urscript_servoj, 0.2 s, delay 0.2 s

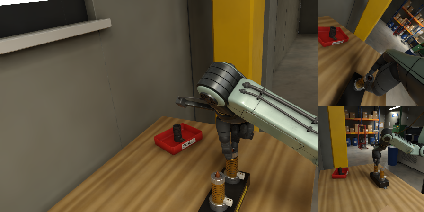R joints 7 13 104 -41 -112 74, 526 -179 146, 0 0 -100, -15 -99 0, 15, tips 19 33 149, 20 80 150, 9 54 75, -13 51 67. Torso joints 787. Base. Camera 403 431 553, 44 -81 -39, -90 -43 -11
servoj([0.1203, 0.2244, 1.8207, -0.7111, -1.9584, 1.2920])
rq_move(221)
set_thumb([0.019, 0.033, 0.149])
set_index([0.020, 0.080, 0.150])
set_middle([0.009, 0.054, 0.075])
set_ring([-0.013, 0.051, 0.067])
set_torso([0.787])
set_base([0.000, 0.000, 0.0000])

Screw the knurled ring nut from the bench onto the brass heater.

servoj([0.1348, 0.1631, 1.9013, -0.6630, -1.8458, 1.1148])
rq_move(215)
set_thumb([0.019, 0.030, 0.149])
set_index([0.020, 0.082, 0.149])
set_middle([0.009, 0.053, 0.076])
set_ring([-0.013, 0.050, 0.068])
set_base([0.000, 0.000, -0.0001])
